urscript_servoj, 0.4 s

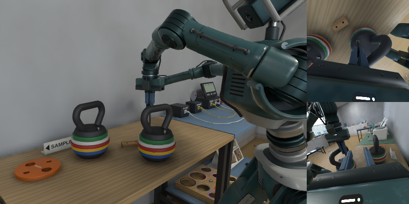R joints 80 77 -97 81 5 72 -108, 476 -326 264, 25 97 -1, 97 -25 0, 34. L joints 115 -18 -115 64 -51 75 144, 420 -155 205, -2 1 -100, -96 28 2, 6. Torso joints 375. Base. Camera 304 751 412, 11 -97 -20, -99 -12 3
servoj([1.3978, 1.3465, -1.6928, 1.4120, 0.0931, 1.2632, -1.8783]) # right
rq_move(176) # right
servoj([2.0108, -0.3218, -2.0154, 1.1125, -0.8923, 1.3030, 2.5215]) # left
rq_move(242) # left
set_torso([0.375])
set_base([0.000, 0.000, 0.0000])

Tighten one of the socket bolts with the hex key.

servoj([1.3980, 1.3471, -1.6927, 1.4130, 0.0929, 1.2629, -1.8782]) # right
servoj([2.0051, -0.3216, -2.0226, 1.1186, -0.8949, 1.2920, 2.5411]) # left
rq_move(255) # left
